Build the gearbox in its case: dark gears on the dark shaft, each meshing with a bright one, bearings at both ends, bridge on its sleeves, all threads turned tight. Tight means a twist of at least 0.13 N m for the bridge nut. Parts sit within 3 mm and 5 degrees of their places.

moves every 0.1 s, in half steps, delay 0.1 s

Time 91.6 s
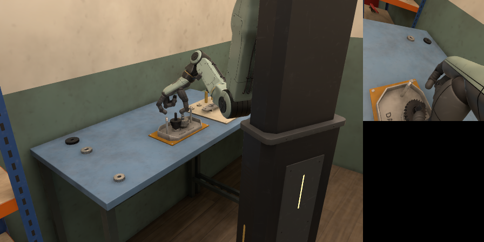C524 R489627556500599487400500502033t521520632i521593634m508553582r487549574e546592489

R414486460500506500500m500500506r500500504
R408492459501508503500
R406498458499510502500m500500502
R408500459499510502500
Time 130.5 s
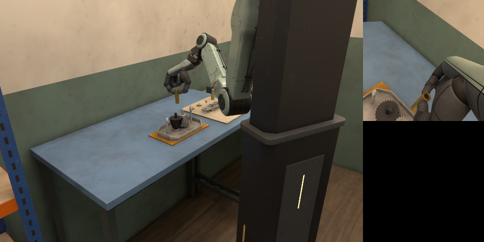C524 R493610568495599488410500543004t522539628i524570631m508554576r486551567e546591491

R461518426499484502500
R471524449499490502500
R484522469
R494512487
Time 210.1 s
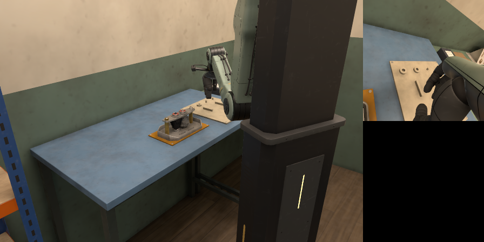C524 R534624598500600499499501600015t522532629i523580631m508552590r487548580e549592485

R573514579501510498500
R573516576501510498500
R571518575503510499500
R571522575503510499500
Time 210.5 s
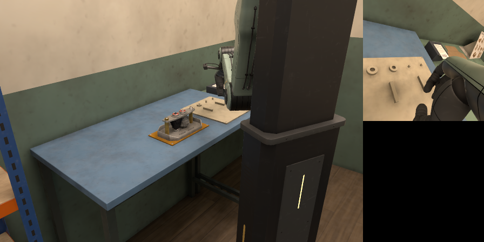C524 R549626613500600499505501600015t522532629i523580631m508552590r487548580e551589499

R571526575503510499500
R569530574501510498500
R560538566501510498500
R550542555504508498500
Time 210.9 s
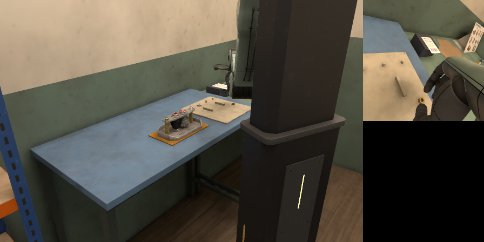C524 R566633631499600499514502599015t522532629i523580631m508552590r487548580e556584514

R532542536
R516536520503502499500
R505522508
R499508502
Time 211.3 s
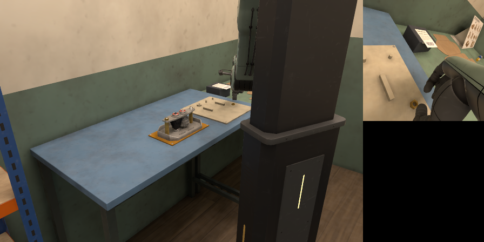C524 R573642638499600499517501599015t522532629i523580631m508552590r487548580e559579523

hold
hold
hold
hold
R498522499500502500500
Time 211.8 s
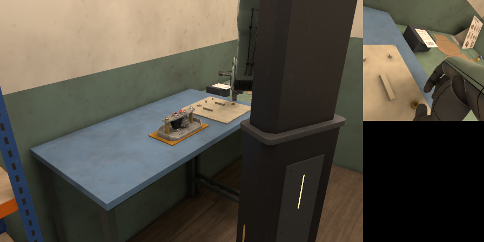C524 R573642638500600500517500599015t522532629i523580631m508552590r487548580e559579523

R498542496500504500500
R498544496
R498532499501502498500
R500516500
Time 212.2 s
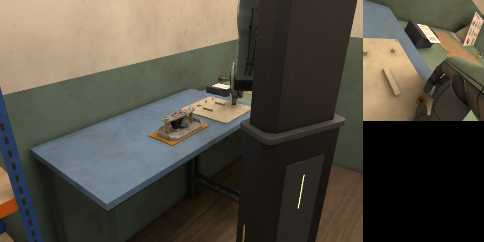C524 R573648637500600500518500598015t522532629i523580631m508552590r487548580e559579523

hold
hold
Rt500504500i500497501
Rt500505500i500496501
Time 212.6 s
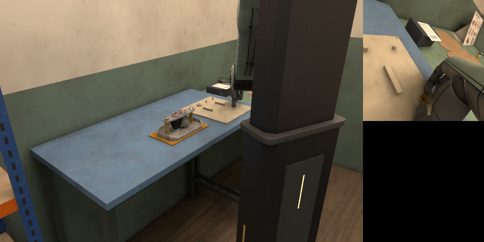C524 R573651637500600500519500598015t522532629i523580630m508552590r487548580e559579523

Ri500495500
Ri500495500
Rt500501500i500495500
Rt500501500i500496501
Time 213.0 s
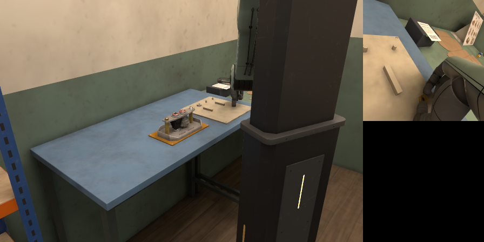C524 R573651637500600500519500598007t522537629i524575630m508552590r487548580e559579523

Rt500502500i500496501
Rt501500500i500500501
Rt500500499i500499499m500500499r500500499
Rt501503498i501497498m500500497r500500497
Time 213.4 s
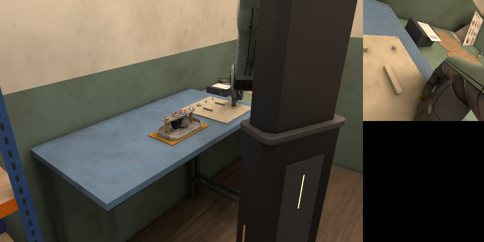C524 R573651637500600500519500598005t522538629i524571631m508552590r487548580e559579523

Rt500505497i501495497m500500496r500500496
Ri501496498m500500496
Rt500505498i500495498m500500496r500500497
Ri501495499m500500496r500500497
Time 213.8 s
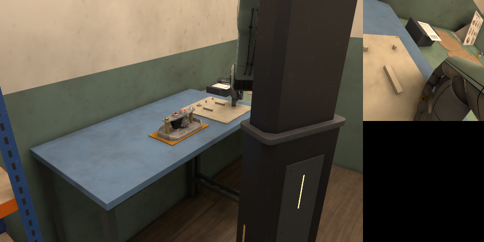C524 R573651637500600500519500598004t522539628i524570629m508552586r487548576e559579523

R498492499m500500496r500500497
R498476499m500500496r500501497
R493458496500492500500t501506499i501494498m500500496r500501497
R486446489500480500500
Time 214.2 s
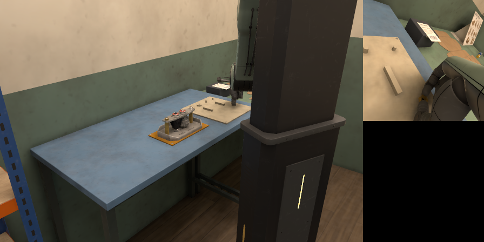C524 R572649637500600500519500598003t522539628i525570630m508553580r487549572e559579522

R478444479500470500500m500501497r500501497
R469450471499464502500
R463458465499462502500
R460464463498462499500i501494497m500501499r500502498
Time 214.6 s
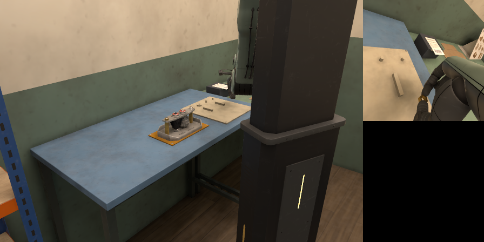C524 R567637633500600501499499600003t522539629i525570631m508553576r487550569e559582517

R457470459497462501500
R455472458499462502500
R454476457499462502500
R454478457499462502500
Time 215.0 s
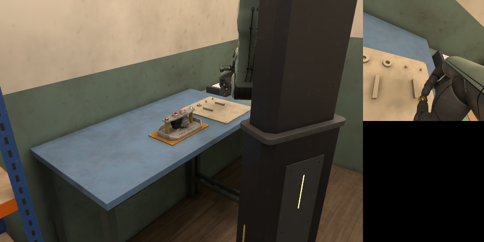C524 R559631625501600501474500597004t522539629i525570631m508554576r487552567e558585512

R452482456497462501500
R452482456497462501500
R452484456499460502500
R450488455499460502500
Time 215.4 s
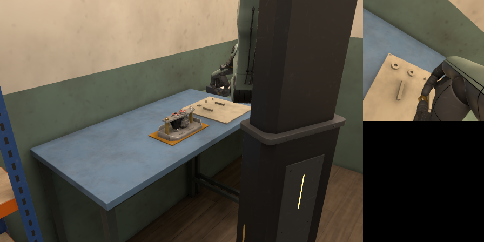C524 R548626614501600501445500583004t522539629i525570631m508554576r487552567e556586508

R450488455497462501500
R450490455497462501500
R450492455497462501500
R451494453496462502500
